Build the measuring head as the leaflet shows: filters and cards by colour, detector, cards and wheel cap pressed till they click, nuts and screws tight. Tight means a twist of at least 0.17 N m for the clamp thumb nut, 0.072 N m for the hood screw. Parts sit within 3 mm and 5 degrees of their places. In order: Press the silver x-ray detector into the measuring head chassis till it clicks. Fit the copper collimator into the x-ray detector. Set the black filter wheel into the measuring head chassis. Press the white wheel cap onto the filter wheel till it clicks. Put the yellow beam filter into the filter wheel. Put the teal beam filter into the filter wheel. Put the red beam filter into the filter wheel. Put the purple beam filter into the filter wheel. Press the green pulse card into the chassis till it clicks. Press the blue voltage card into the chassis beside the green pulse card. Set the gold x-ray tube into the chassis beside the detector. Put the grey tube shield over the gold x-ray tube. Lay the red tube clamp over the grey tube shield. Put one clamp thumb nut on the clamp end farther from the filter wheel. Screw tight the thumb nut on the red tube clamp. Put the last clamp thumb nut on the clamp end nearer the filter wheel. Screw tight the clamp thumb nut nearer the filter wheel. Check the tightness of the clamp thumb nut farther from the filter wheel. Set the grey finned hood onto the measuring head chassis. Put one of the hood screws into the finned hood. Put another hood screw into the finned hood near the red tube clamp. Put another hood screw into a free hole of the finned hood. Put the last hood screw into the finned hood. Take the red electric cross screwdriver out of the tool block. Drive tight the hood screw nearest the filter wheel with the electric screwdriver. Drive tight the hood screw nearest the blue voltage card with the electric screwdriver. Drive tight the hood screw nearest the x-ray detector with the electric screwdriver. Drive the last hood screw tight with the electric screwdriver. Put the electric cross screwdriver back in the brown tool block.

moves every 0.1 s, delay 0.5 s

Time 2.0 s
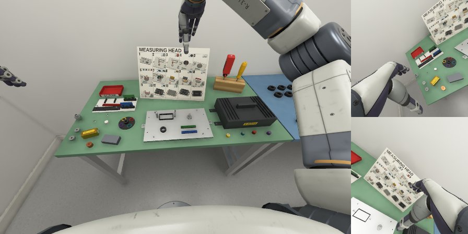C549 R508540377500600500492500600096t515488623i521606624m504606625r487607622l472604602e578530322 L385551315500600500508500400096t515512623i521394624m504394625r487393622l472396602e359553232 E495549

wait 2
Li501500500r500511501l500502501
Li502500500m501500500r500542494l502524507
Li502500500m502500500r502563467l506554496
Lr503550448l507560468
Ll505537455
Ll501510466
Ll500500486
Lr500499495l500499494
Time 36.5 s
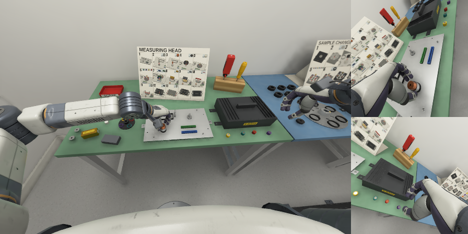C549 R607582330500600500513500599026t515526624i523567625m506567625r490540566l479539560e640555233 L484616339500600500435500424036t515479625i524427625m506428625r490460566l479461559e388565298 E495549

hold
hold
hold
Lt500503500i499495501m500504498
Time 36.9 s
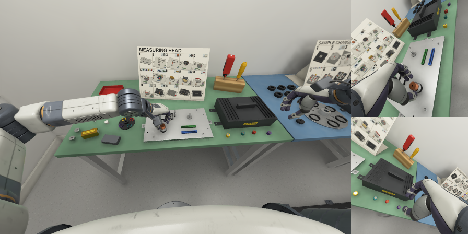C549 R607582330500600500513500599026t515526624i523567625m506567625r490540566l479539560e640555234 L484612339500600500435500424036t515479625i524427625m506428625r490460566l479461559e388563298 E495549

Lt500513501i497484502m499517487
Lt500525501i496477501m499526469
Lt500527498i495477498m500523460
Lt500520497i494483496m501511468
hold
Lm500501494
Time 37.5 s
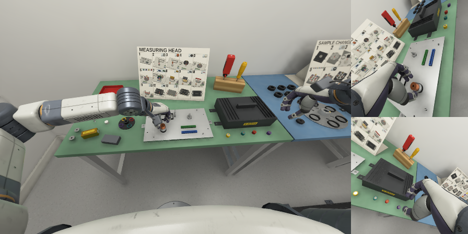C549 R607582330500600500513500599026t515526624i523567625m506567625r490540566l479539560e640555233 L484612339500600500435500424044t515487626i522416627m506440616r490460566l479461559e388563298 E495549

Lm500499495
hold
L500496500
L500489500
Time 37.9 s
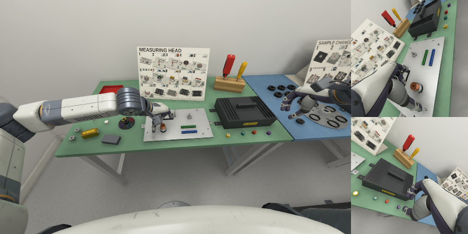C549 R607582330500600500513500599026t515526624i523567625m506567625r490540566l479539560e640555233 L484612339500600500435500424070t515512623i516396624m506457579r490460566l479461559e388563298 E495549

L496482501500498500500t500485502i499517502
L487477503500495500500t500484502i499518502
L476481506500491500500t500486501i500515501
L463493510500487500500t500491499i500511500e481494481
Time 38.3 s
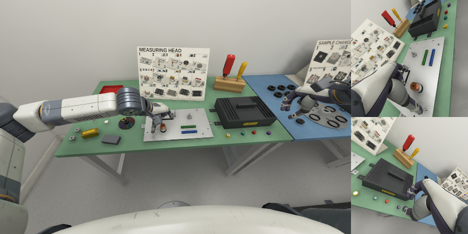C549 R607582330500600500513500599026t515526624i523567625m506567625r490540566l479539560e640555233 L484611339500600500435500424072t515512623i515395623m506456574r490460566l479461559e388563298 E495549

L456505512500484500500t500491499i500511500e477499476
L454509513500483500500t500489500i500512500e478502475
L455510512500483500500t500488500i500505500e481503476
L455510512500483500500t501500500e482502476
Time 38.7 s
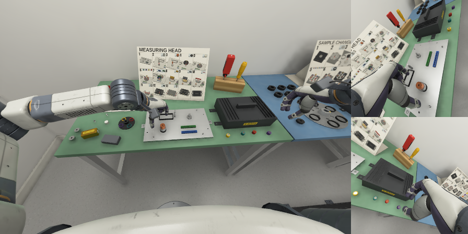C549 R607582330500600500513500599026t515526624i523567625m506567625r490540566l479539560e640555234 L477603341500600500442500418046t515496625i515413625m506456574r490460566l479461559e385559296 E495549

L455511512500483500500t500497499i501507499m500500499r500500499e485501478
L454511513500483500500t500497500i500502500m500500501r499500500
L457511512500484501500i500501500m500500501
L462512510500486501500t500498500i500502500
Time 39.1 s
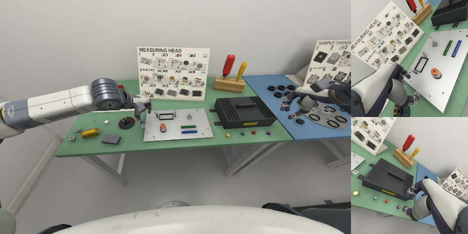C549 R607582330500600500513500599026t515526624i523567625m506567625r490540566l479539560e641555233 L460606346500600500462500408029t515484625i515424626m506456574r490460566l479461559e376559285 E495549

L472515508500489500500t500499500i500499500
L486517505500494500500i500499500r501500500
L495514501
L499507500
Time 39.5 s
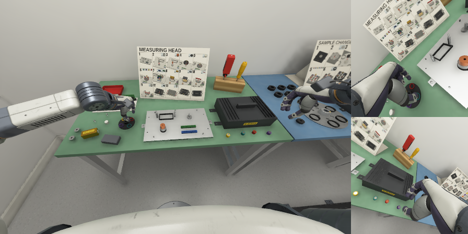C549 R607582330500600500513500599026t515526624i523567625m506567625r490540566l479539560e641555234 L441610351500600500486500401024t515481624i515427625m506457574r490460566l479461559e370560276 E495549

hold
hold
L501505500
L502511500
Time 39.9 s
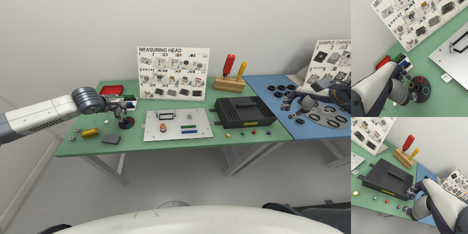C549 R607582330500600500513500599026t515526624i523567625m506567625r490540566l479539560e640555233 L433617353500600500496500400024t515480624i515426625m506456575r490460566l479461559e369562274 E495549

L501515500
L500514500
L500511499
L500508500
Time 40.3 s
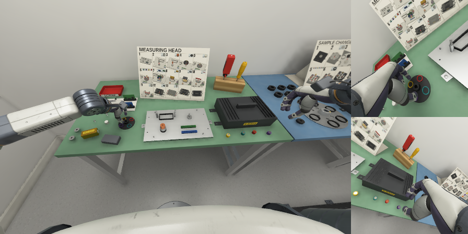C549 R607582330500600500513500599026t515526624i523567625m506567625r490540566l479539560e640555234 L433618353500600500496500400024t515480624i515426625m506456575r490460566l479461559e369563274 E495549

L500504500
hold
hold
Lt500495500i500505500
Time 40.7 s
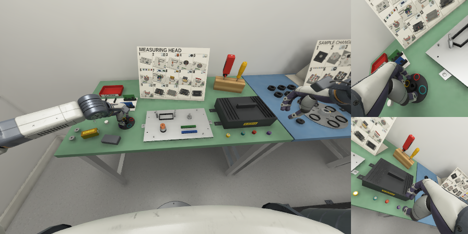C549 R607582330500600500513500599026t515526624i523567625m506567625r490540566l479539560e640555234 L433624353500600500496500400024t515480624i515426625m506456575r490460566l479461559e369565274 E495549

hold
Li500505500
Lt500496500i500505500
Li500505500
Lt500496500i500505500
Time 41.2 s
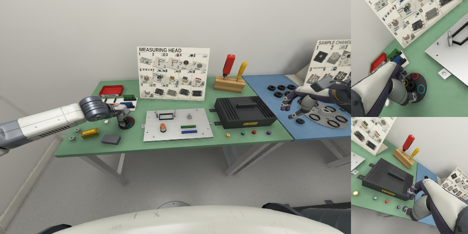C549 R607582330500600500513500599026t515526624i523567625m506567625r490540566l479539560e640555234 L433625353500600500496500400020t515478624i515428625m506456575r490460566l479461559e369566274 E495549

Lt500496500i500505500
Lt499496500i500505500
Lt499500500i500501500
Lt500496499i500505498m500500499
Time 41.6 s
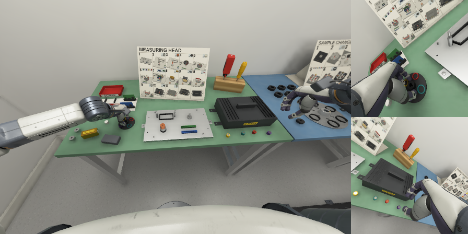C549 R607582330500600500513500599026t515526624i523567625m506567625r490540566l479539560e640555234 L433625353500600500496500400013t516473624i516434626m506456575r490460566l479461559e369566274 E495549

Lt501491498i501509497m500500497r500500497l500500498
Lt501488496i501511496
Lm500500497r500500497l501500497
L500496500t501488497i502511497m500500497r500500497
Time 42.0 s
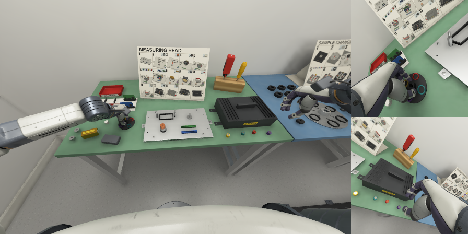C549 R607582330500600500513500599026t515526624i523567625m506567625r490540566l479539560e640555234 L433624353500600500496500400010t515472625i515437626m506456575r490460566l479461559e369566274 E495549

L500492500m500500497l501499498
L500487500m500500497r500500497l500500498
L500484500e500492501
L500483500t501489497m500500497r499500497l500500498e499491500
